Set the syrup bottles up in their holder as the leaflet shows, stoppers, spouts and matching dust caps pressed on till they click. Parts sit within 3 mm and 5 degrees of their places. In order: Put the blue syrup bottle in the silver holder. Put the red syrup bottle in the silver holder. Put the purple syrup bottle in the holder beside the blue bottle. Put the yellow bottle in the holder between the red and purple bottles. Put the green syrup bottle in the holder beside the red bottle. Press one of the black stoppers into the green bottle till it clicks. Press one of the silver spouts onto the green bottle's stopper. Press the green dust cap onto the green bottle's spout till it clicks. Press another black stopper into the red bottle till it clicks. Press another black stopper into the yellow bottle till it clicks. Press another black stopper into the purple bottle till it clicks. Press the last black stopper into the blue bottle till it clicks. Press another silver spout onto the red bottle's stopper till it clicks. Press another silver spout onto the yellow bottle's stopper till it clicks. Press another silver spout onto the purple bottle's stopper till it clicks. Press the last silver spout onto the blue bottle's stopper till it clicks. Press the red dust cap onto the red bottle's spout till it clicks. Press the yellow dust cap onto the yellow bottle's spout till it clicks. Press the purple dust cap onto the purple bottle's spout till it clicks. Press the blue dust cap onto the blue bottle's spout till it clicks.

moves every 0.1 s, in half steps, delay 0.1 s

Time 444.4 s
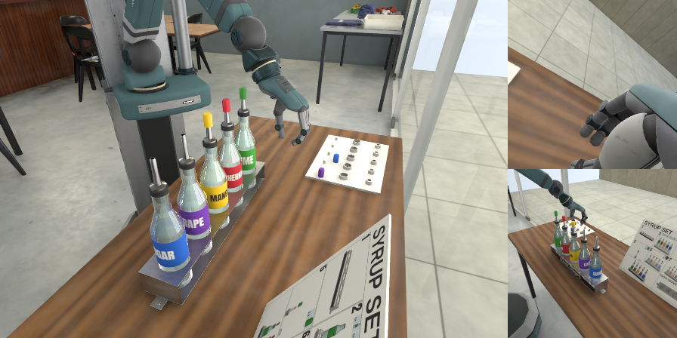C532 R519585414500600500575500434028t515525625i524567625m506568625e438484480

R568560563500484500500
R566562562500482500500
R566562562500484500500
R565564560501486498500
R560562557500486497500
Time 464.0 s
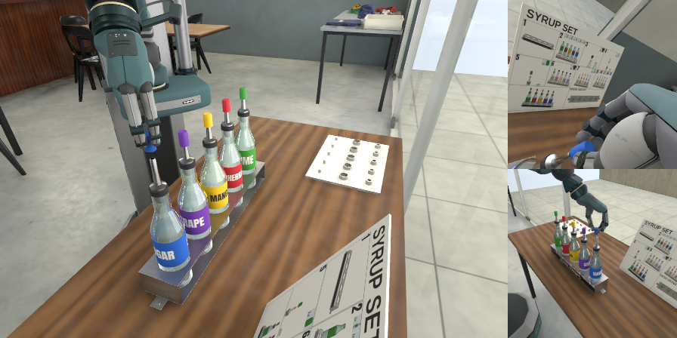C532 R458552352500600500530500405008t516535624i524557625m506558625e420488462

R502518494
R501518498
R500518500
R499518502
R499512502
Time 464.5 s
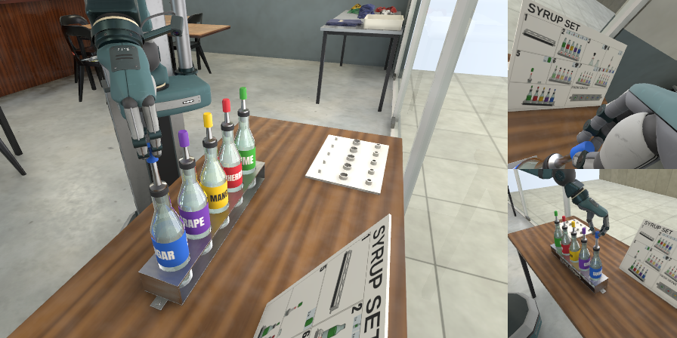C532 R459557351500600500530500405008t515535624i523557625m506558625e421489461

hold
hold
R500508500t501512497i499494498m500493497
R500516500t502519493i498490496m500490495
R500522500t503523491i498488495m499488494
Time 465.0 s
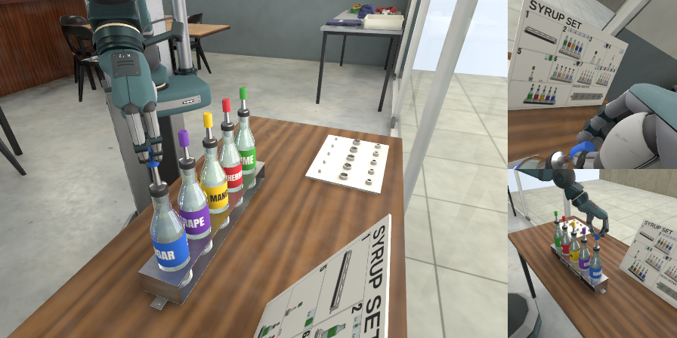C532 R459559351500600500530500405008t515535624i523557625m506558625e421489461

R500522500t503523491i498487495
R500520500m499488494
R500524500
Rt502523491
hold
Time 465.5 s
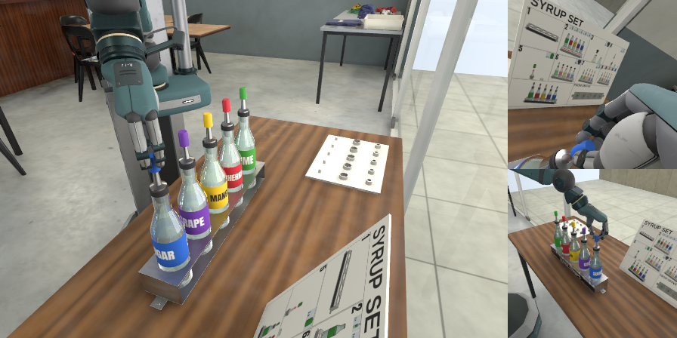C532 R459561351500600499530499405006t516536624i525556625m506557624e421489460

Rt502524490i497490496
hold
Rt502521492i497491497m499491496
R500516500t501515495i498493498m500493498
R500512500t500511497i499495499m500495499
R500508500t500508498i499496499m500496499
R500504500t500506499i499497499m500497499
R500502500t500505499i499498499m500498499
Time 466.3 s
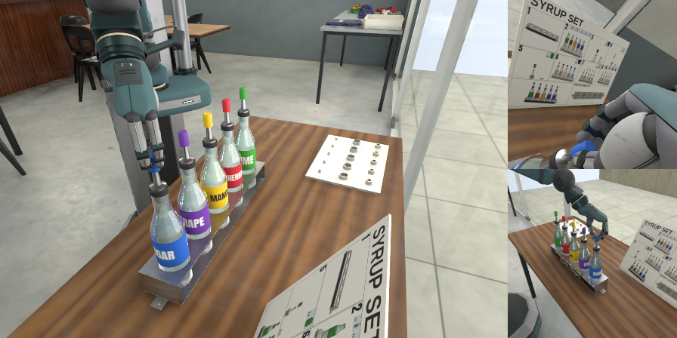C532 R459561351500600499530499405007t516535624i524557625m506558625e421489460

R500500500t500504498
R500498500t500504499i500499500m500499500
R500496500t500503499
hold
Rt500503499
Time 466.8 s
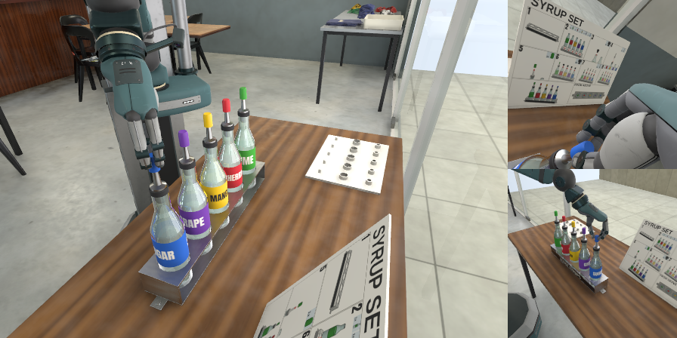C532 R459560351500600500530500405009t516534625i524558626m506559626e421489460

Rt500502499
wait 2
R499498494500502500500
R498496489
R498496486
R497498488
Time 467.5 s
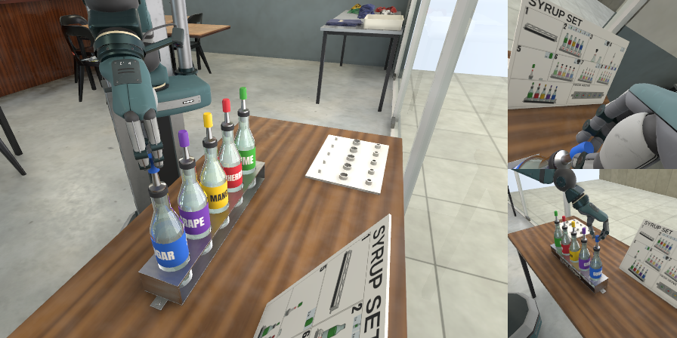C532 R458560350500600500529500404010t515533624i524558626m506558626e421490460

R498498493
hold
R501498506t500502500
R500500513
R501500516
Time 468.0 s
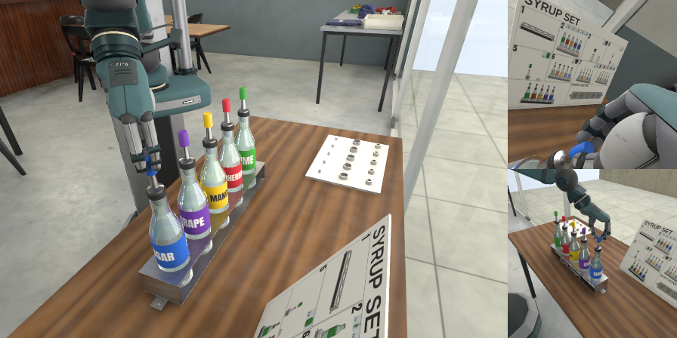C532 R458560349500600500529500404010t515533624i524558626m506558626e421491459

R502500514
hold
hold
hold
R502498501i500499500
R500492503500500500500t500501500i500499500m500499500
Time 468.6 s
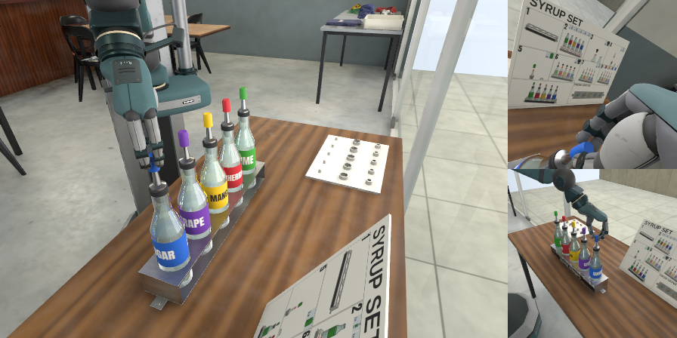C532 R459560351500600500529500404010t515533625i524558626m506558626e421489461

R499474502t500499500i500501500m500501500
R498454506t500497500i500503500m500503500
R491440526t500495500i500506500m500506500
R484438548t500485500i500517500m500516500
R477450568t500487500
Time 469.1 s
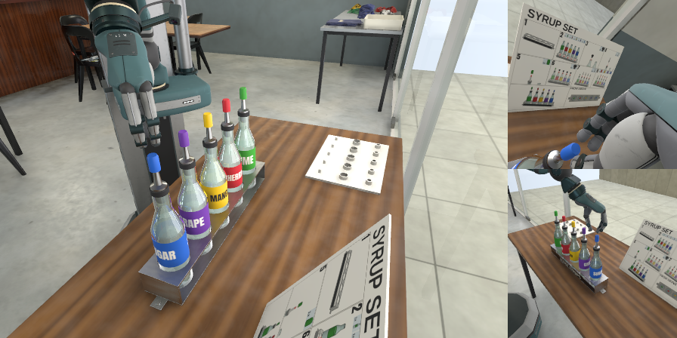C532 R457551355500600500529500404018t515529625i524562626m506563626e420487464

R474470575t500491499
R478492566
R485506546
R493508522
R497504508
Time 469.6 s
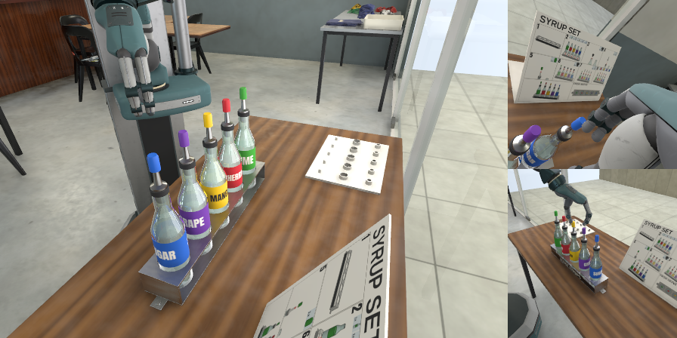C532 R452546370500600499529499404042t515518624i524575626m506575626e415478480

hold
hold
R508502476t500505500i500493499m500494499
R517506450
R525516426m500494500
R528524419t500503500i500496500m500495500
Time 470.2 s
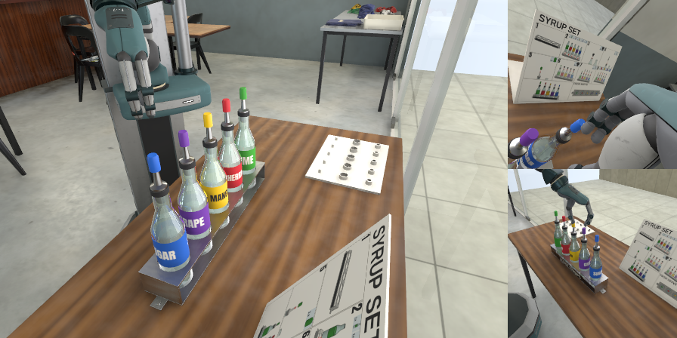C532 R454547366500600500529500404034t515521624i524570625m506571625e416480476

R523530432t500503500m500497500
R516532455
R507520480t500503500
R502506494t500504499i499498499m500497499
Rt500502500i499500500m500499500
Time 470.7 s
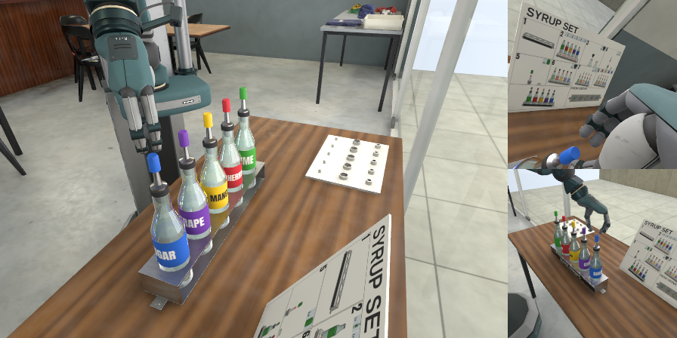C532 R459553352500600500529500404026t515525624i524567625m506567625e421488462

Rt500505499i499497500m500497499
R500504500t501510497i499495499m500495498
R500516500t500501500i500501500m500499500
R500530500t499496501m500503501
R500534500i501504501
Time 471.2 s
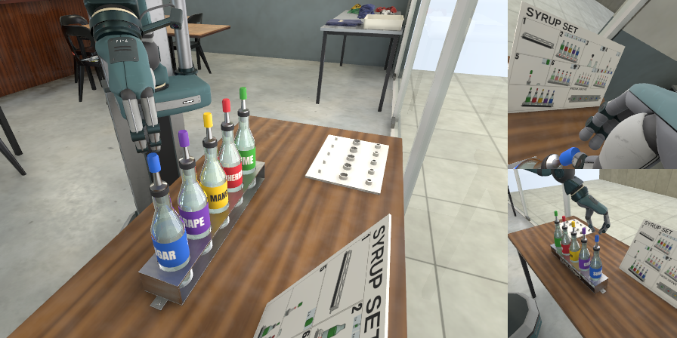C532 R459554351500600500529500404014t516534622i523563624m506562624e421488462

R500530500
R499516502
hold
hold
R500500500
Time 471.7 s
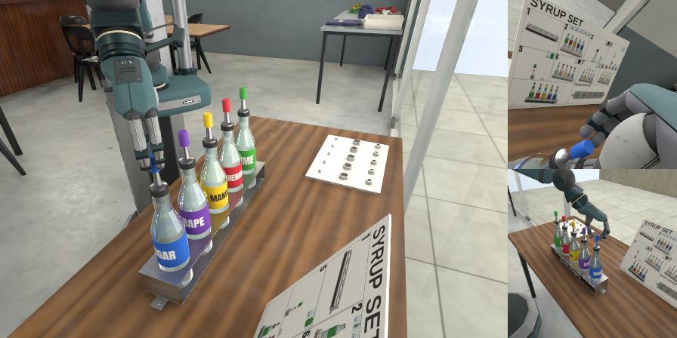C532 R459560352500600500529500404024t515527624i524567625m506566625e421489461

Rt500504500i500496500m500496500
hold
Ri500495500m500496500
Rt500503500i500495500m500495500
Rt500503500i500495500
Ri500495500m500495500
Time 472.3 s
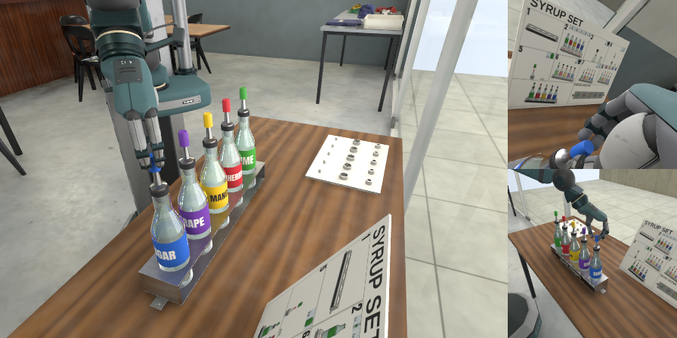C532 R459560352500600500529500404014t515532624i524561625m506561625e421489461

Rt500503500i500495500m500495500
Rt500501500i500499500m500500499
Rt500500499m500501500
hold
Rt500501500
hold
Rt500501500
hold
R504500495
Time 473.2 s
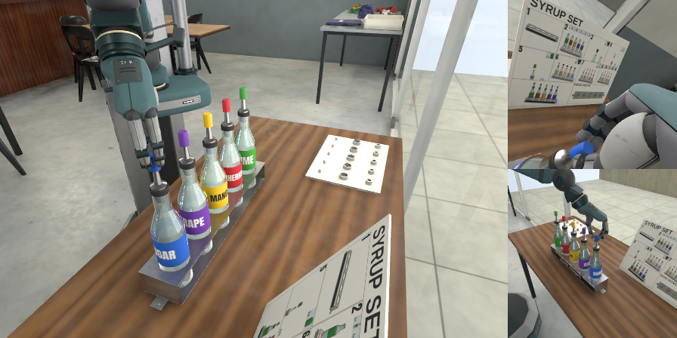C532 R459560352500600500529500404012t515532624i524559626m506559626e421489461

R506498492
R508498489500498500500
R507498490m500499499
R505500494
R501500498
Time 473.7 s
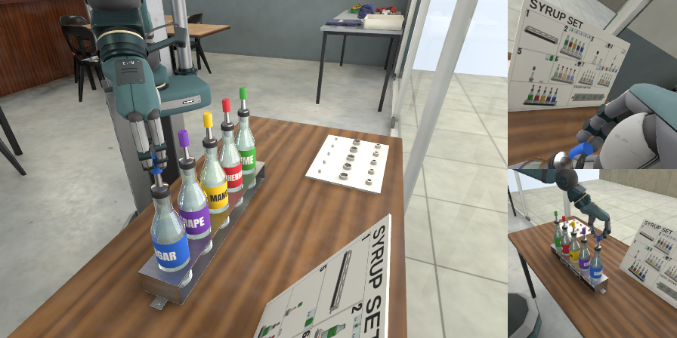C532 R460560349500600500530500405012t515532624i524559626m506559625e422491459

R496500505500500500500
R492500511
R490500513
R494500511
R495500506
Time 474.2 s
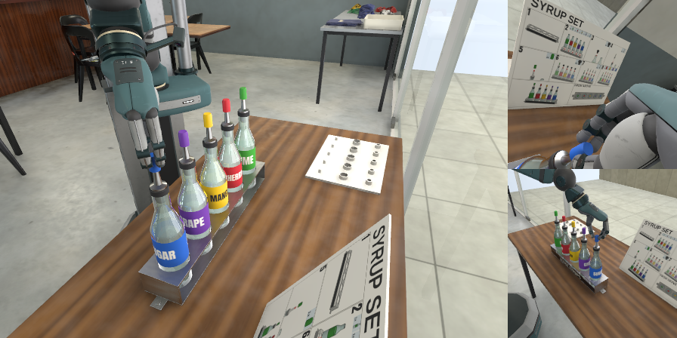C532 R459560351500600500530500405012t515532624i524558626m506559625e421490460

R498500503
hold
hold
R500498500
R500494500t500499500
R500478500t500498500i500502500m500502500
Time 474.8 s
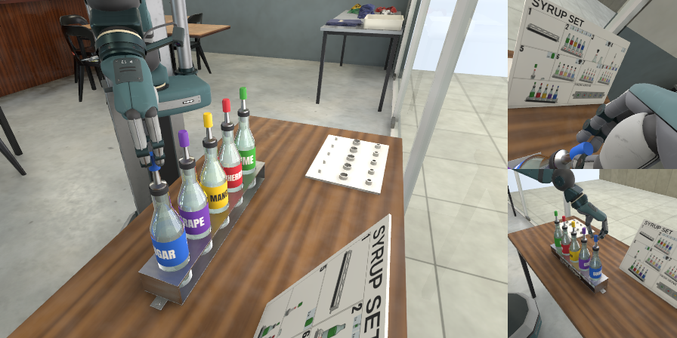C532 R459560352500600500530500405012t515532624i524558626m506559625e421489461

R498458506t500495500i500505500m500505500
R490446530t500490500i500514500m500512500
R482444554t500489500i500516500m500515500
R475452571
R474462573t500495500
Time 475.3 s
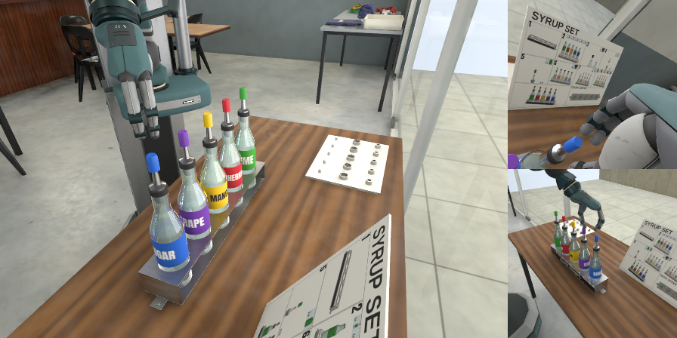C532 R456549359500600499530499405035t515522624i524572626m506572625e419484468

R480482560503502500500
R486498542i499500500
R492506521i500499500
hold
R500500500
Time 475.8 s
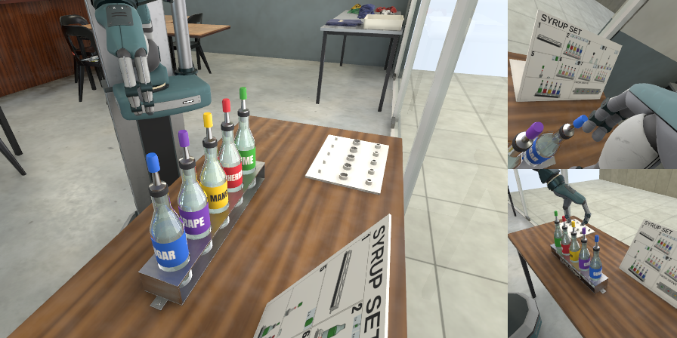C532 R452546371500600500529500404042t515518624i524575626m506575625e415478481

hold
hold
hold
hold
hold
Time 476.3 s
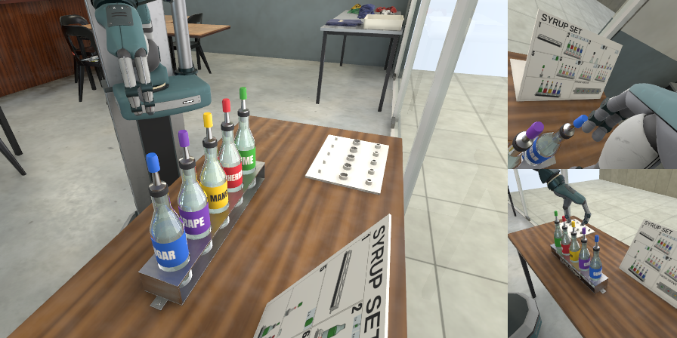C532 R452546371500600500529500404042t515518624i524575626m506575625e415478480

hold
hold
hold
hold
hold
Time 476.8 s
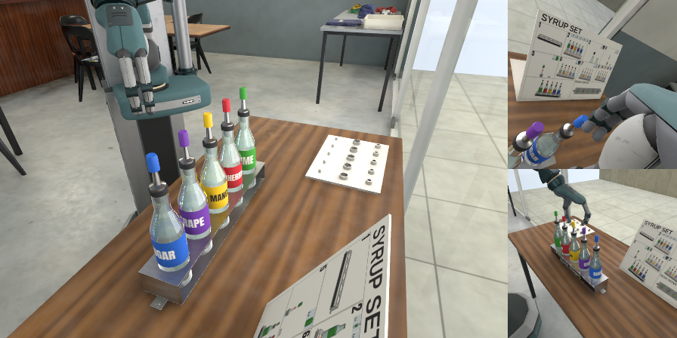C532 R452546371500600500529500404042t515518624i524575626m506575625e415478480

done
